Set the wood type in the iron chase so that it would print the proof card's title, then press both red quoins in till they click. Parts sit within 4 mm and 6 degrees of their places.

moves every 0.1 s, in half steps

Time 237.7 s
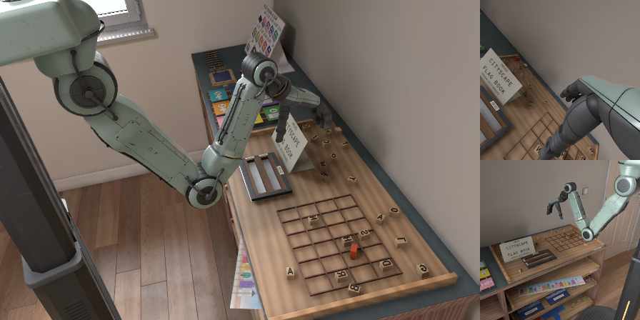C536 R530662502500600500588500547115t519487648i527625649m505626650r484626645e459673463

hold
Rm500498500
Ri497500500m500477498r500488501
Ri495500500m501448482r500451492
Ri493500499m502435455r502430465
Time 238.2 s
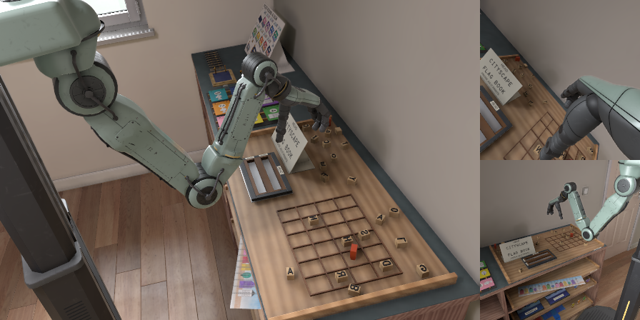C536 R530662502500600500588500547099t519487648i524624649m506587641r483593644e459673463

Rm502452449r503439437
Rm502479463r504471444
Rm501495485
Rm501498492r500500491
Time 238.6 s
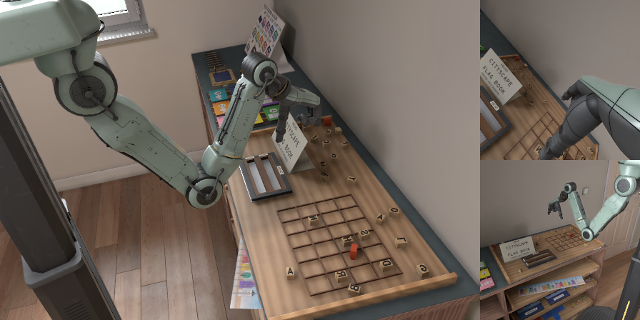C536 R530662502500600500588500547080t520487647i520621650m508553595r487549581e459673463

Rm500500494
B500500502
B500500506
B500500512
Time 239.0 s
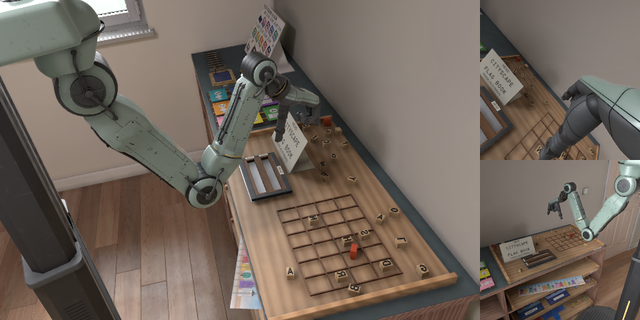C536 R530662503500600500588500548081t520487647i520621650m508553589r487548580e459673463

B500500517
B500500523
R499500502 B500500529
B500500534
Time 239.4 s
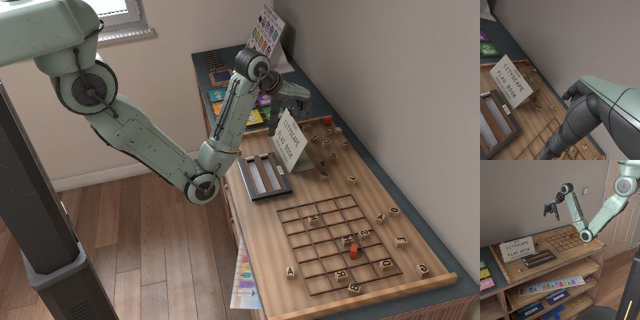C536 R524662514500600500584500554081t520487647i520621650m508553589r487548580e457673467

B500500538
B500500543
R499500502 B500500548
B500500552
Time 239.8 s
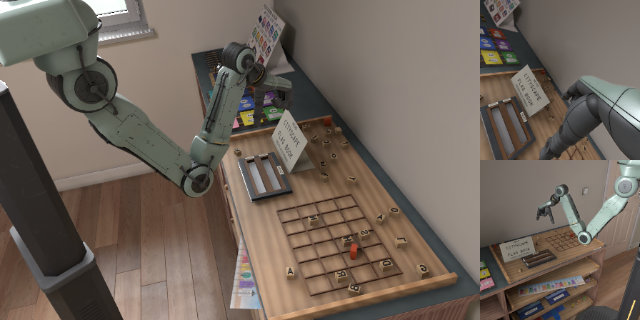C536 R511662530500600500576500565081t520487647i520621650m508553589r487548580e452673475

B500500555
B500500558
B500500561
B500500563
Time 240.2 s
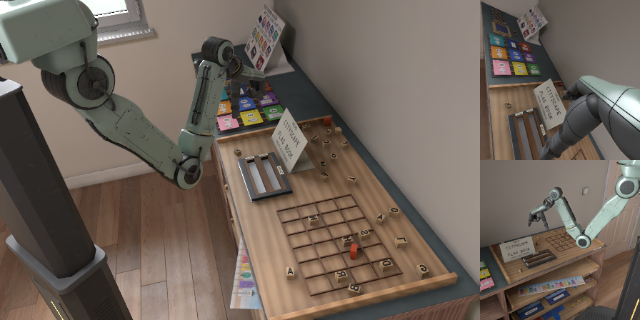C536 R492662550500600500562500578081t520487647i520621650m508553589r487548580e443673484

B500500565
B500500567
B500500568
B500500568
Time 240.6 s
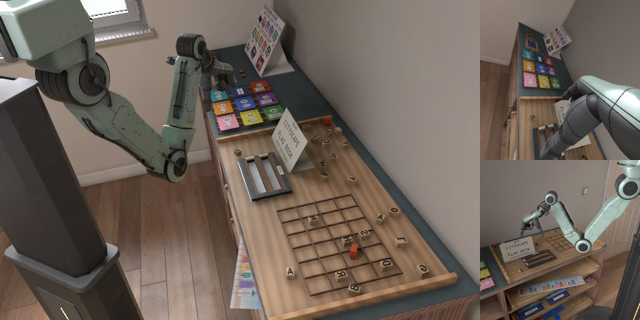C536 R466662567500600500545500589081t520487647i520621650m508553589r487548580e432673492

B500500568
B500500568
B500500568
B500500566
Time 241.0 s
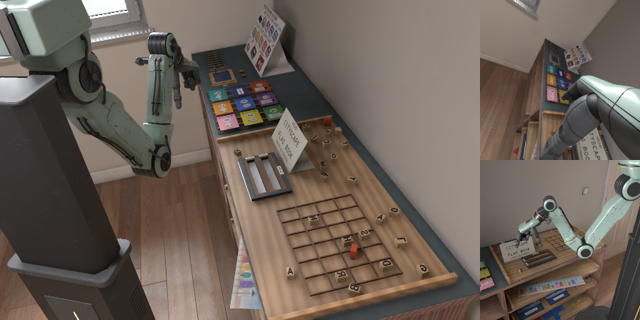C536 R436662578500600500525500597081t520487647i520621650m508553589r487548580e419673498

B500500563
B500500561
B500500558
B500500555
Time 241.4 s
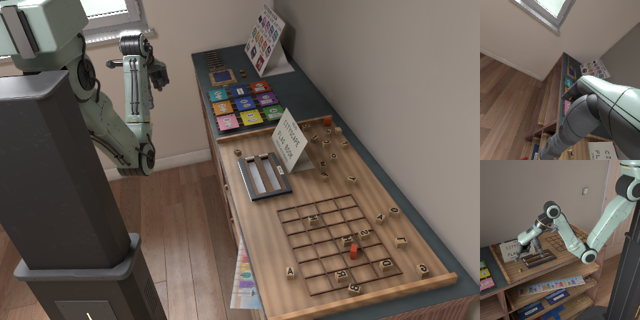C536 R409662582500600500507500600081t520487647i520621650m508553589r487548580e407673501

B500500551
B500500548
B500500543
B500500538
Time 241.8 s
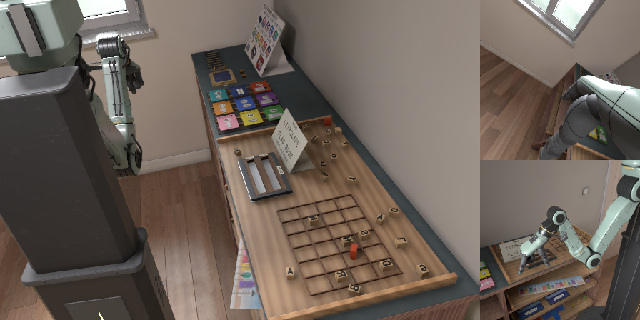C536 R388662582500600500492500600081t520487647i520621650m508553589r487548580e397673501

B500500533
B500500529
R502500500 B500500523
B500500517
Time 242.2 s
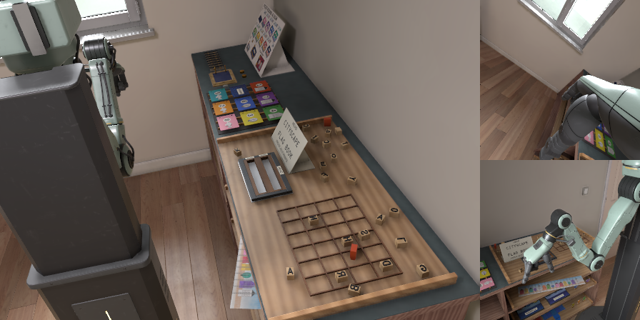C536 R375662581500600500484500599081t520487647i520621650m508553589r487548580e391673501

R502500500 B500500512
B500500507
B503500502
B511500499
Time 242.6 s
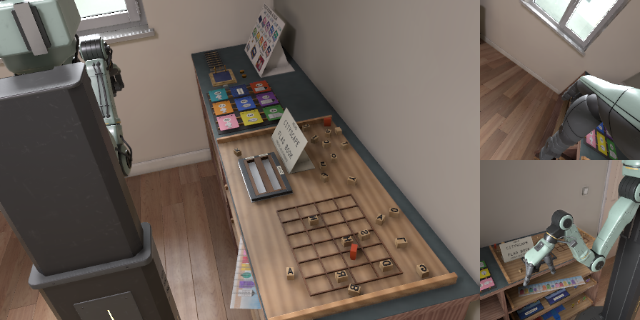C536 R373662581500600500482500598081t520487647i520621650m508553589r487548580e389673501

B523500499
B535500499
B544500499
B550500500
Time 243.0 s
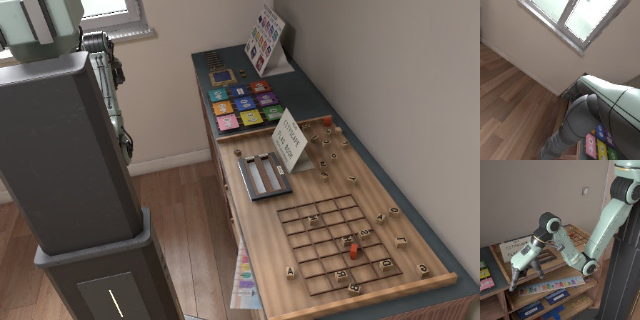C536 R370662598500600500483500598081t520487647i520621650m508553589r487548580e387673515

B554500500
R500498498 B554500500
B552500499
B548500499
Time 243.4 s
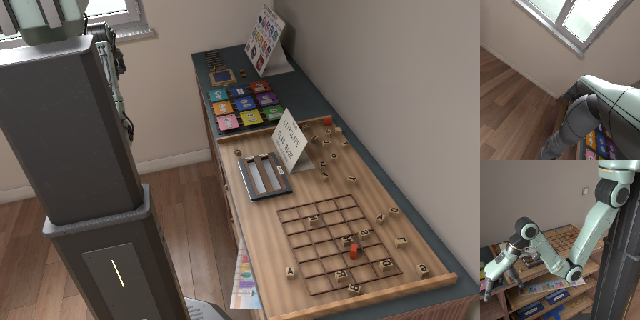C536 R366662621500600500483500598081t520487647i520621650m508553589r487548580e382673538

B541500500
B531500500
B519500500
B507500500
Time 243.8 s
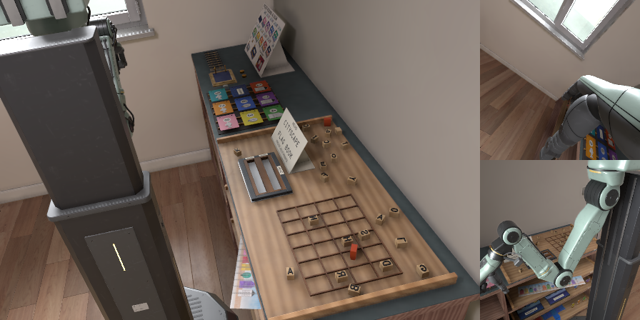C536 R364662634500600499483501598081t520487647i520621650m508553589r487548580e380673553

B501500498
B499500493
B500500488
B500500483
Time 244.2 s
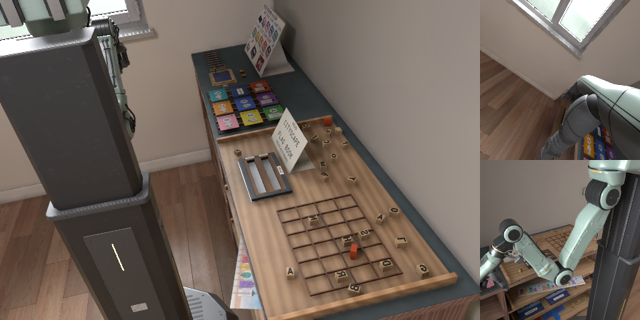C536 R368662633500600500485500599081t520487647i520621650m508553589r487548580e381673553

B500500479
R502500500 B500500474
B500500470
R502498498 B500500465
